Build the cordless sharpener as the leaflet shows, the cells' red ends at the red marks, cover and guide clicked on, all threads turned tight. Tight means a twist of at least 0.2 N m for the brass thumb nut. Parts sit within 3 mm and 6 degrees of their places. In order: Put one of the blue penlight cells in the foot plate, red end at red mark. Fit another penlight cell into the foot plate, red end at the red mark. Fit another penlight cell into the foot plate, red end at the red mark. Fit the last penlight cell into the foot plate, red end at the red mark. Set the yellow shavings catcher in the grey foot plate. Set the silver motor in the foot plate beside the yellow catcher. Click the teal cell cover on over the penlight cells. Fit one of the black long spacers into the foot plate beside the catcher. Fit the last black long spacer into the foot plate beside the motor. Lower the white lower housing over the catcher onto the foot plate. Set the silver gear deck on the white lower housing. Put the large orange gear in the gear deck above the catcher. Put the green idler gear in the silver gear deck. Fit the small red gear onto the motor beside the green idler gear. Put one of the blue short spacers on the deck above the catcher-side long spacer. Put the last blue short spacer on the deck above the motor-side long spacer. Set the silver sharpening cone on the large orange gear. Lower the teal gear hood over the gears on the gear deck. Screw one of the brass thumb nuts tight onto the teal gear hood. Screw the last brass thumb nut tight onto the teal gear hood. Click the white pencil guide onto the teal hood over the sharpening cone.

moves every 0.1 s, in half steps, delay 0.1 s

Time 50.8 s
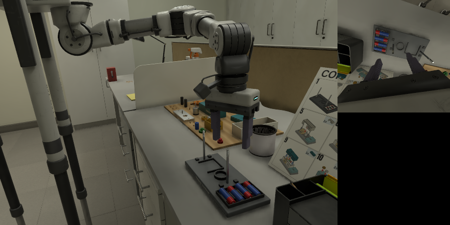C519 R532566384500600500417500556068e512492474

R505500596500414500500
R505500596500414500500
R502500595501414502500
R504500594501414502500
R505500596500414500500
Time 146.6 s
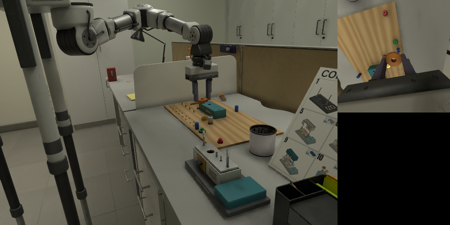C519 R526564458499600500406500467040e477483530

R493500372
R493500372
R493500372
R495500373
R495500373
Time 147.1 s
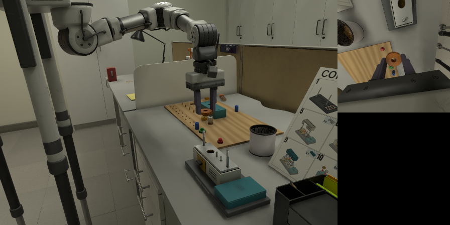C519 R524565424499600501406499467040e498485508

R494500376
R494500389
R494502411
R498510444
R499522472
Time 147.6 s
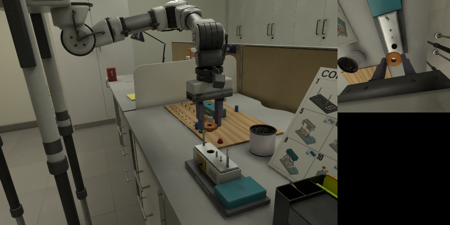C519 R523565398499600501406500467040e508487485

R500540489
R501552497
R501546502
R501528502
R500512500
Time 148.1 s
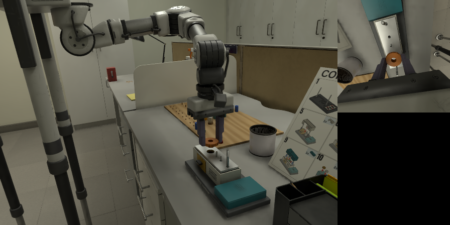C519 R523576397499600500406500467040e510492483

hold
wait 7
R500502500
R498504501
R498508501
R500510500
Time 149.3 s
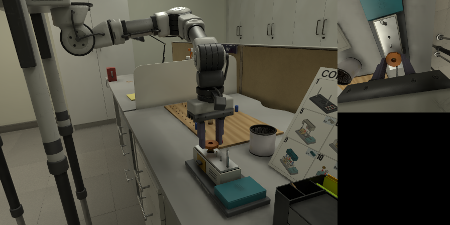C519 R523577397499600500406500467040e510493483

R500510500
R500508500
R500508500
R500508500
R500508500
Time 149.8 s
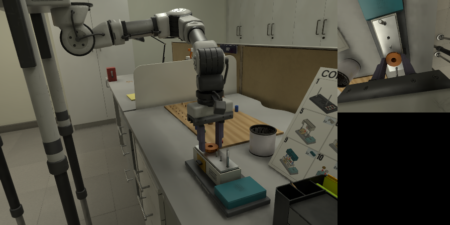C519 R523579397499600500406500467040e510494483

R500508500
R500508500
hold
R500500500
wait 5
R500500500500500500510
R500500500500500500506
hold
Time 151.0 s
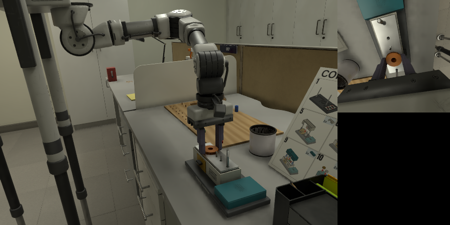C519 R523581397500600500406500467040e510495483

hold
hold
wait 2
R500494500
R500486500
R500466500
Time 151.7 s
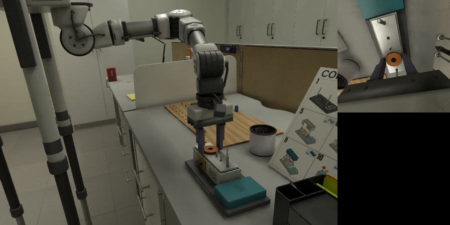C519 R523580397500600500406500467046e510494483

R500444500
R500440511
R500452526
R502472554
R503488582501500502482
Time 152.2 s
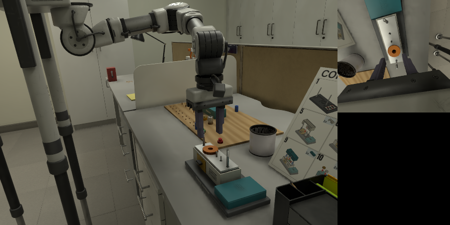C519 R523567401500600500406500467046e507487489

R504498605
R504502616
R504510620
R504522620500500500500
R504544620
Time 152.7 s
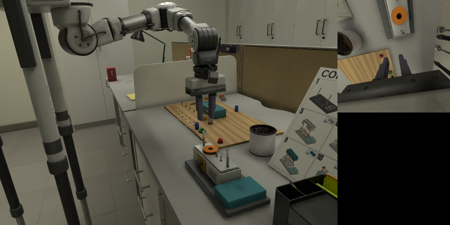C519 R524568430499600500406499467028e493486514

R503564618
R505572607
R504570590
R501552563
R500528535
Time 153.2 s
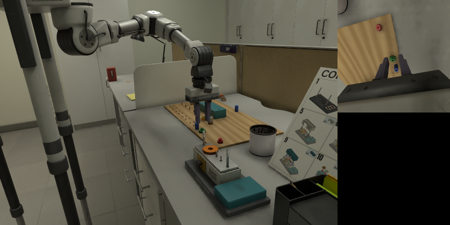C519 R525585457499600500406499467028e480493529

R502510514
R502504504
hold
hold
hold
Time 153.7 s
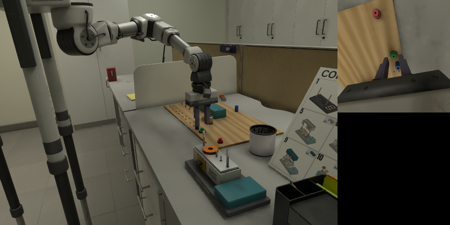C519 R525587460499600500406499467028e479493530

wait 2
R499510498
R499520498
R500524500
R500522500
R500514500
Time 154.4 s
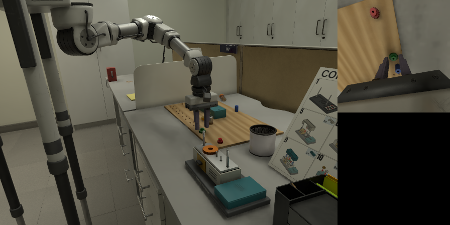C519 R525591460499600500406499467028e480496529

hold
hold
R500500500500500500482
hold
hold
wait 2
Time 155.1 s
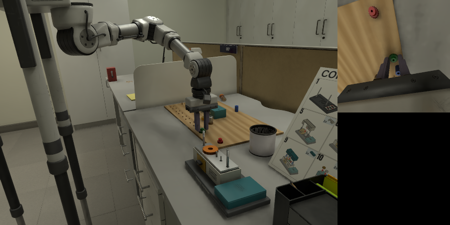C519 R525592460499600500406499467013e480496529

hold
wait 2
R500490500
R500478500
R501452497
R502426490
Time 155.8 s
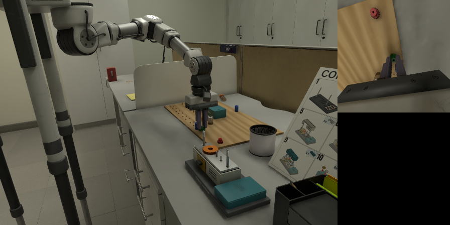C519 R525587460499600500406499467013e480493530

R501408467
R500404439
R499416407
R501436386
R502464375
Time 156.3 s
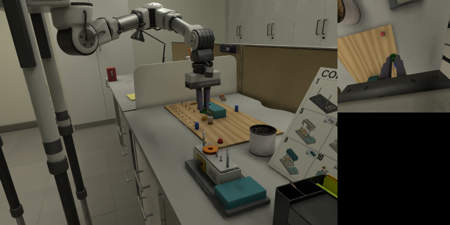C519 R525565441499600500406499467013e488482520

R501486371
R503498370
R501500371
R502504373
R501512377
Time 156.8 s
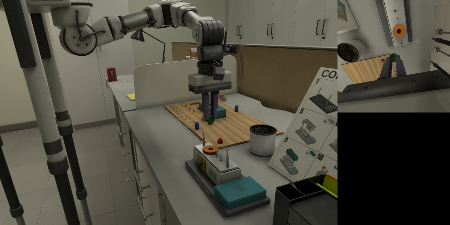C519 R526563407499600501406499467013e505483492

R501530397
R501542421
R502540454
R500526480
R500512496
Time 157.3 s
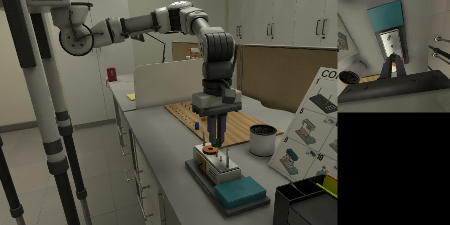C519 R526572389499600501406499467013e511490475

R500504500
hold
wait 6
R500502500
R500506500
R500508500
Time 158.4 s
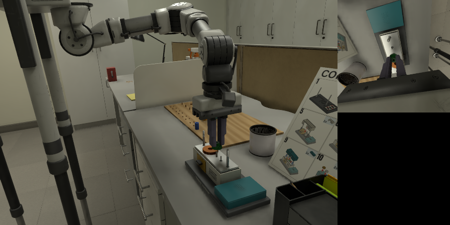C519 R526572389499600500406499467013e511490475

R500508500
R500510500
R500510500
R500508500
R500508500
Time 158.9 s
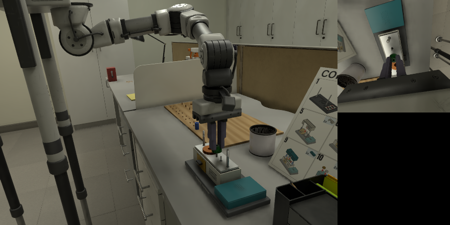C519 R526575389499600500406499467013e511491475

R500510500
R500510500
R500510500
R500508500
R500508500
